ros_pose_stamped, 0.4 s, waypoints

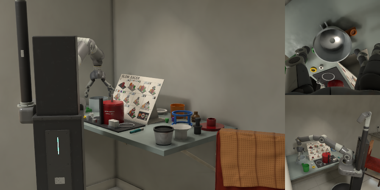R 790 -142 857, 0 0 -100, 14 -99 0, 146, tips 0 -86 176, 30 124 157, 0 83 178, -30 124 157. Base. Camera -1870 -289 1317, 98 -6 -17, -6 -100 -1
pose: {position: {x: 0.7896, y: -0.1416, z: 0.8568}, orientation: {x: 0.998, y: 0.069, z: 0.000, w: 0.000}}
gripper: {position: 0.1460}
thumb: {thumb_x: 0.0000, thumb_y: -0.0859, thumb_z: 0.1762}
index: {index_x: 0.0303, index_y: 0.1242, index_z: 0.1575}
middle: {middle_x: 0.0000, middle_y: 0.0833, middle_z: 0.1781}
ring: {ring_x: -0.0303, ring_y: 0.1244, ring_z: 0.1571}
base: {forward: 0.0000, left: 0.0000, turn_left: 0.000}

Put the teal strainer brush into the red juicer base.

pose: {position: {x: 0.7880, y: -0.1421, z: 1.0068}, orientation: {x: 0.998, y: 0.067, z: -0.001, w: 0.000}}
gripper: {position: 0.1466}
thumb: {thumb_x: 0.0000, thumb_y: -0.0862, thumb_z: 0.1761}
index: {index_x: 0.0303, index_y: 0.1238, index_z: 0.1580}
middle: {middle_x: 0.0000, middle_y: 0.0838, middle_z: 0.1780}
ring: {ring_x: -0.0303, ring_y: 0.1239, ring_z: 0.1578}
